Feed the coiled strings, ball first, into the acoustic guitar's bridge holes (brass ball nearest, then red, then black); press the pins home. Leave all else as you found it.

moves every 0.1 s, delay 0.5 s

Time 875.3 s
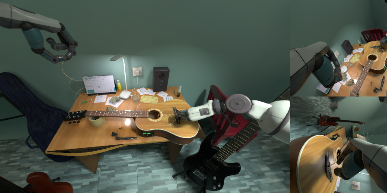C540 R554623352475571566406500465004t521541653i524576655m509555593e665566246 L426539342510598514445517418000t524451634i528433635m509445581e332519232 E494540

hold
hold
hold
hold
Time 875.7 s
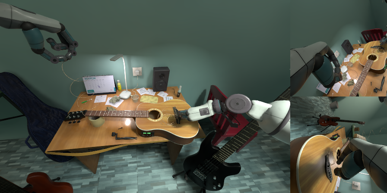C540 R554623352475571566406500465004t521541653i524576655m509555593e666566246 L426539342510598514445517418000t524451634i528433635m509445581e332519232 E494540

hold
hold
hold
hold
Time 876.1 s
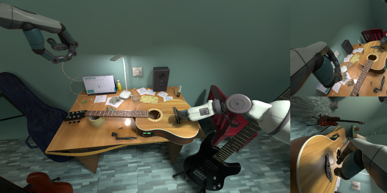C540 R554623352475571566406500465004t521541653i524576655m509555593e666566246 L427539342510598514445517418000t524451634i528433635m509445581e332519232 E494540

hold
hold
hold
hold
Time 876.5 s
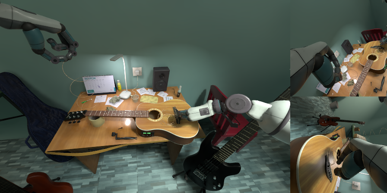C540 R554623352475571566406500465004t521541653i524576655m509555593e666566246 L427539342510598514445517418000t524451634i528433635m509445581e332519232 E494540

hold
hold
hold
hold
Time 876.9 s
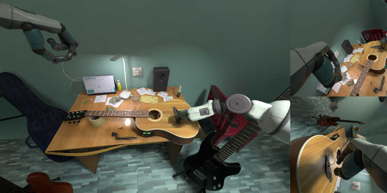C540 R554623352475571566406500465004t521541653i524576655m509555593e666566246 L427539342510598514445517418000t524451634i528433635m509445581e332519232 E494540

hold
hold
hold
hold
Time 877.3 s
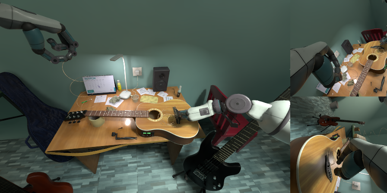C540 R554623352475571566406500465004t521541653i524576655m509555593e666566246 L427539342510598514445517418000t524451634i528433635m509445581e332519232 E494540

hold
hold
hold
hold
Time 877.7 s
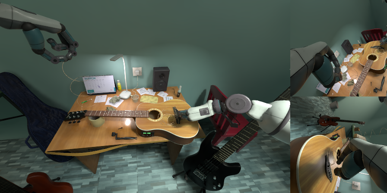C540 R554623352475571566406500465004t521541653i524576655m509555593e666566246 L427539342510598514445517418000t524451634i528433635m509445581e332519232 E494540

hold
hold
R500496501496506503500t500498500i500502500 L500495500500493498500
R499492502491511506500 L499489499501486495500e499502496
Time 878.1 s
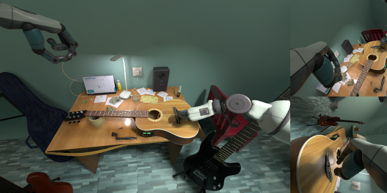C540 R554623352475571566406500465004t521541653i524576655m509555593e666566246 L427539342510598514445517418000t524451634i528433635m509445581e332519232 E494540

R499490502489514508500 L500485499501482494500e499501497
R498491502489514508500 L500485499501481494500
R499491502489515508500 L504485500501481495500
R499491503489515508500 L509483501502482495500
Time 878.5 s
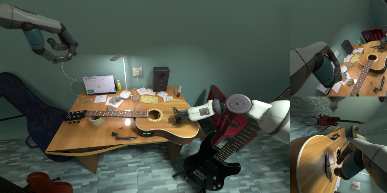C540 R554623352475571566406499465004t521541653i524576655m509555593e666566246 L427539342510598514446517418000t524451634i528433635m509445581e332519232 E494540

R499491503489514509500 L517482503502482495500e506492518
R499491502490514509500 L524483505501482495500
R499491503490514508500 L534489508500486496500
R499490503489514508500 L544493510500491497500
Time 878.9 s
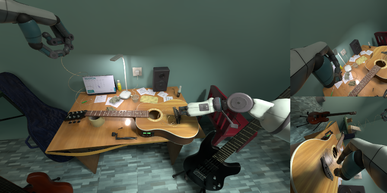C540 R554620353479577560402487483007t521539653i524578655m509555593e666564246 L427534342513598518466521408000t524451634i528433635m509445581e332519231 E494540

R499491503489514508500 L552498511500493498500e525472544
R500492503489514508500 L555500513501494499500e530471547
R500493503489514508500 L557500513501494499500e535470548
R500493502489514508500 L557501513501494498500e538474548
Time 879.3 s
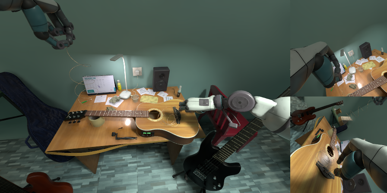C540 R554616353482584550404474509007t521539653i524578655m509555593e666562246 L434526344516596524495525403000t524451634i528433635m509445581e334515237 E494540

R500493502490515508500 L557500512500494498500e542473546
R500493503490515508500 L556500512500494498500e545476545
R500494503489514508500 L556500512501494498500e549477543
R500495502489514509500 L557501513501494498500e551478540
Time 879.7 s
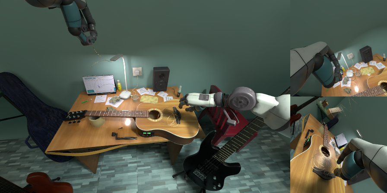C540 R553613354481589541410468529007t521539653i524578655m509555593e667561246 L451525348516595526504525403000t524451634i528433635m509445581e344505255 E494540

R500495502488512510500 L557501513501494498500e554480538
R501496502488510511500 L556501512501494498500e555483535
R501496503488508512500 L554502512501494498500e555486532
R502497503488508513500 L552505512501494498500e554489528
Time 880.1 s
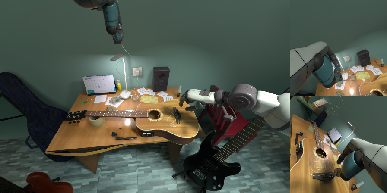C540 R553610355479593531422465552007t521539653i524578655m509555593e666561246 L474525353516595527513525404000t524451634i528433635m509445581e360494274 E494540

R502497503487507513500 L546510511501494498500e550494525
R502499503487507513500 L540517509501494498500e544499522
R501499503487508513500 L532524507e535504519
R501501502487508513500 L525532505500498499500e527511518
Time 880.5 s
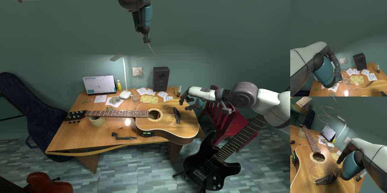C540 R553609355469594518438466571007t521539653i524578655m509555593e666562247 L499526360516594530524526406000t524451634i528433635m509445581e381486289 E494540

R501501502487508513500 L517539504e519515516
R501501503488507513500 L511546503e513519515
R501501503488507513500 L505552501e507523514
R502502502487507513500 L501556500e503527514
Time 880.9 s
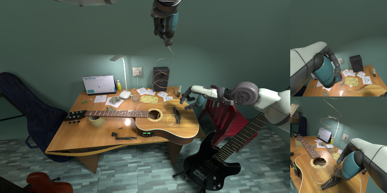C540 R553607356456590506450470581007t521539653i524578655m509555593e666562247 L515529364516594531531526408000t524451634i528433635m509445581e401483300 E494540

R501502501487508513500 L500557500e504526513
R501502501487508513500 L500557500e505527513
R501502502487508513500 L500557500e506529513
R502503502487507513500 L500558500e506531513
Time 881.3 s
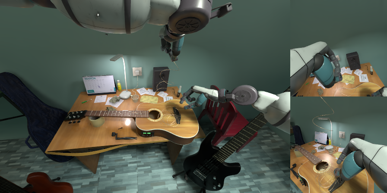C540 R552607357439579495466479592007t521539653i524578655m509555593e666562246 L524547366516594532533525409000t524451634i528433635m509445581e410489307 E494540

R501503501487507513500 L500558500e508534513
R501502502488507512500 L500557500e509534512
R500503501487508513500 L499558500e509535511
R500502501487508513500 L499554500e508533509
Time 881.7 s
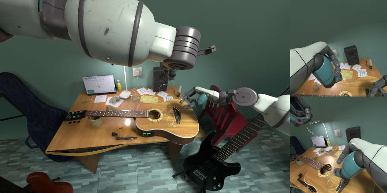C540 R553607357425565489479492597007t521539653i524578655m509555593e666563245 L524569366516593532533525409000t524451634i528433635m509445581e412499312 E494540

R500503500487508513500 L500535500e506520506
R500503500487507513500 L500514499e503507503
R501501500488507513500 Le500499499
R501502499487507513500
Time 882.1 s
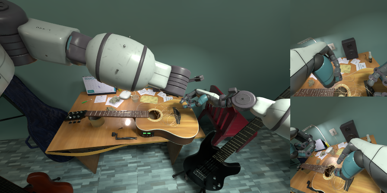C540 R552608358414549487489507599007t521539653i524578655m509555593e666565245 L524593366516593532533525409000t524451634i528433635m509445581e415513317 E494540

R500503500487508513500
R499505500488507512500 L500503500
R500502501492505508500
hold
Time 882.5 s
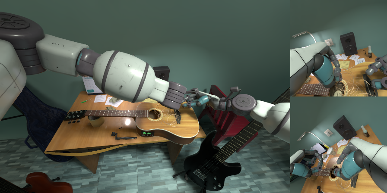C540 R552607357406532489496522597007t521539653i524578655m509555593e666565243 L524604365516593532533526409000t524451634i528433635m509445581e417520319 E494540

hold
hold
hold
hold
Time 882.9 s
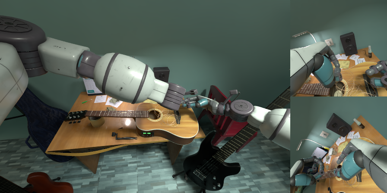C540 R552609358401512495500540592007t521539653i524578655m509555593e666568242 L524605365516593532533525409000t524451634i528433635m509445581e417521320 E494540

R497501497505504500500
R493502493510509501500
R491503490512512502500
R492503491512512502500
R492503492512512502500
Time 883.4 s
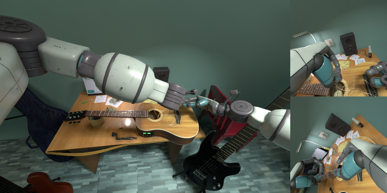C540 R552608358401510496501542591007t521539653i524578655m509555593e666568242 L524605366516593532533526409000t524451634i528433635m509445581e417521320 E494540

R492503493513512503500
R492503492513512503500
R492503492513513503500
R491503493513513503500
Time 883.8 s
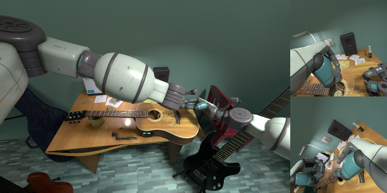C540 R550609357401509507510532594007t521539653i524578655m509555593e666571238 L524605366516593532533525409000t524451634i528433635m509445581e417521320 E494540

R490503494512512503500
R487502498509509502500
R484501502505505501500
R481500507
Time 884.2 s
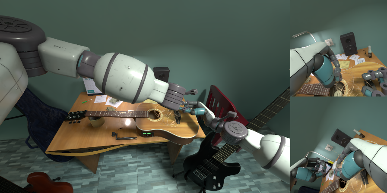C540 R547610354404503527527513595007t521539653i524578655m509555593e662588227 L524605365516593532533525409000t524451634i528433635m509445581e417521320 E494540

R481500509
R487499506
R494500502
hold
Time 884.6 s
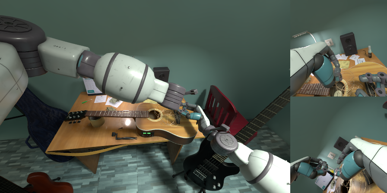C540 R544610353408496540540501592007t521539653i524578655m509555593e651609218 L524605366516593532533526409000t524451634i528433635m509445581e417521320 E494540

hold
hold
hold
R493500504
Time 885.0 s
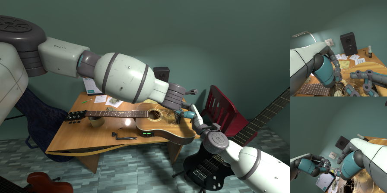C540 R536610355409495541541500591007t521539653i524578655m509555593e649611224 L524605365516593532533525409000t524451634i528433635m509445581e417521320 E494540

R486500507
R483499508
R485500507
R491500504
hold
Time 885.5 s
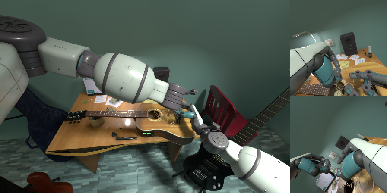C540 R536610355409495541541500591007t521539653i524578655m509555593e649611225 L524605366516593532533526409000t524451634i528433635m509445581e417521320 E494540

R500500500
hold
hold
hold
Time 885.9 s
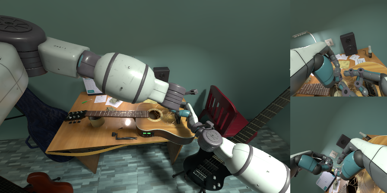C540 R530610358409495541541500591007t521539653i524578655m509555593e648612231 L524605365516593532533525409000t524451634i528433635m509445581e417521320 E494540

Rt500503500i500496500
Rt500504500i500494500
Rt500504500i501494500
Rt500504500i501494500
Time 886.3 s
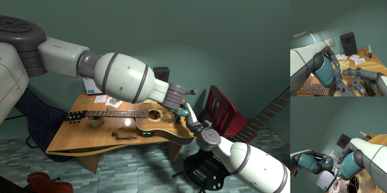C540 R529610359409495541541500591007t521539653i524578655m509555593e647613232 L524605366516593532533526409000t524451634i528433635m509445581e417521320 E494540

Rt500504500i501494500
Ri501494500
Rt500504500i501495499
Rt500504500
Rt500504500i501495498
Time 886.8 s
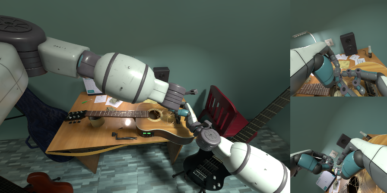C540 R529610359409495541541500591001t521542653i524573655m509555593e647613232 L524605366516593532533526409000t524451634i528433635m509445581e417521320 E494540

Rt500504500i500496499
Rt500504500i500497500
Rt500505500
Rt500506500i501497499
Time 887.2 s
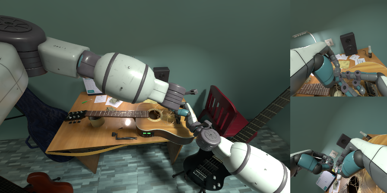C540 R529610359409495541541500591000t522546653i525566655m509555593e647613232 L524605366516593532533526409000t524451634i528433635m509445581e417521320 E494540

Rt500505499i500496499
Rt501512496i502490496m500499497
Rt502518494i503485494m500499496
Rt502519493i503482493
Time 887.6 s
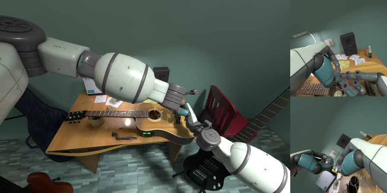C540 R529610359409495541541500591000t521549654i525564655m509555593e647613232 L524605366516593532533526409000t524451634i528433635m509445581e417521320 E494540

Rt502518494m500500496
Rm500500496
Rm500500496
Rm500500496
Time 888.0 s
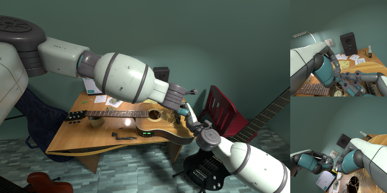C540 R529610359409495541541500591000t521550654i525564655m509555592e647613232 L524605366516593532533526409000t524451634i528433635m509445581e417521320 E494540

Rm500500496
R503500498m500500496
R505500497m500500496
R505501498m500501497
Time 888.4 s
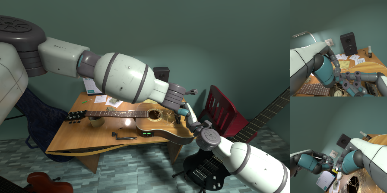C540 R529610359409495541541500591000t520551654i525565655m509554587e647613232 L524605366516593532533526409000t524451634i528433635m509445581e417521320 E494540

hold
R501500500m500502499
hold
hold
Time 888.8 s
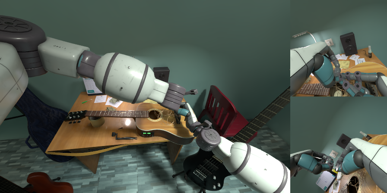C540 R530610358409495541541500591000t520551654i525564655m509554582e648612232 L524605365516593532533526409000t524451634i528433635m509445581e417521320 E494540

hold
Lt500498499i500502499
Lt500501500i500499500
hold
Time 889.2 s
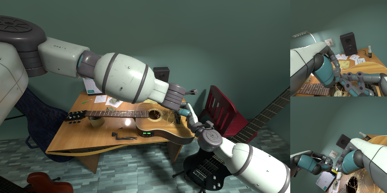C540 R531610358409495541541500591000t520551654i525565655m509556579e648612231 L524605365516593532533526409000t524451634i528434635m509445581e417521320 E494540

Lt500501500i500498500m500500501
Lt500504500i499495500m500501506
Lt500507500i499492500m500500507
Lm500500507
Lm500500506
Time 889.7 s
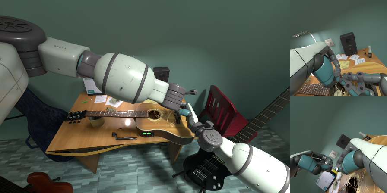C540 R531610358409495541541500591000t520551654i525564655m509556579e648612231 L524605366516593532533526409000t524452634i528433635m509445581e417521320 E494540

hold
Lm500500503
hold
hold
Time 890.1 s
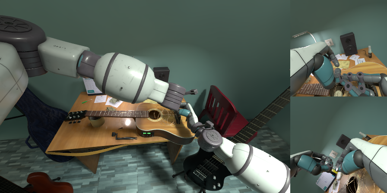C540 R531610358409495541541500591000t520551654i525564655m509556579e648612231 L524605366516593532533526409000t524457634i527427635m509445587e417521320 E494540

hold
hold
L493493497
L483482492
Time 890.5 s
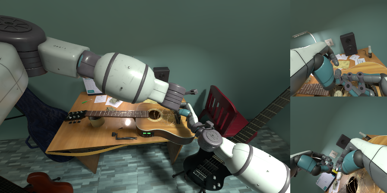C540 R531610358409495541541500591000t520551654i525564655m509556579e648612231 L524605366516593532533526409003t524459634i527424635m509446592e417521320 E494540

R501499499503498498500 L478486489502503502500e479487491
R504499498506496495500 L479504490505507505500e482491493
R506500498509494493500e488520483 L484525492507512509500e490503497
R505499501512492491500 L486537495508514510500e492510500
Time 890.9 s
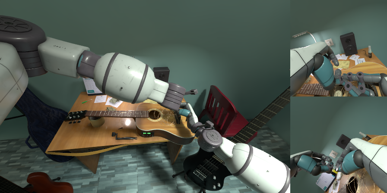C540 R531610358409495541541500591000t520551654i525564655m509556579e648612231 L524605365516593532533525409004t524459634i527424635m509446592e417521320 E494540

R502498502514490489500e458547475 L488540496509515510500e496513501
R501501502514490488500e449553479 L486545494509515510500e496517502
R501497501514491489500e447549487 L486542494509515509500e496519502
R501500501513491489500 L486543494508514509500e487532500
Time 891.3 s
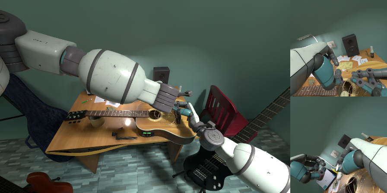C540 R532609357407497537537494593000t520551654i525564655m509556579e648612229 L516602362514593535526531408004t524459634i527424635m509446593e410516317 E494540

R501498502514490489500 L489532496506511507500e485532498
R500497503514490488500 L494516499e490519498
R500496502514490488500 Le497505499
R500498501514490489500 L501500499500500500500
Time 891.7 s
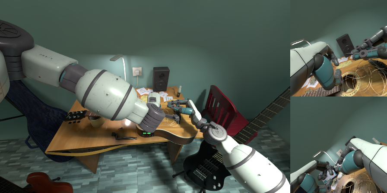C540 R533609357404504526524474593000t520551654i525564655m509556579e635628221 L511616360510590543504543410004t524459634i527424635m509446593e408522317 E494540

R500496501514490489500
R499497502514490489500 L500500500
R499497502514490488500
R499498502514490488500
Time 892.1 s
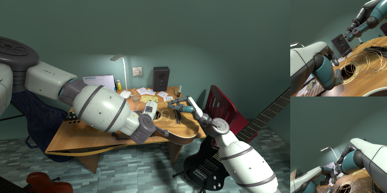C540 R533609357403516516507454588000t520551654i525564655m509556579e621639222 L507629358508587549486550414004t524459634i527424635m509446593e404531317 E494540

R500497501514490488500
R500497501513490488500
R499497501513490488500
R498497501514491489500
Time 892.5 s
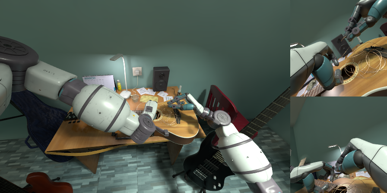C540 R533608357405531507484436575000t520551654i525564655m509556579e619640230 L507628358508587549486550414004t524459634i527424635m509446593e403531317 E494540

R498497500514491489500e506487522
R499497500513490488500
R500496500513490488500
R499497500514490488500
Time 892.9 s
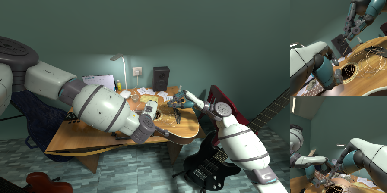C540 R532607357411545501464427558000t520551654i525564655m509556579e619638240 L507628358508587549486550414004t524459634i527424635m509446593e403531317 E494540

R498497500514490488500
R498497500514490488500
R498498500513490488500
R498498500513490488500
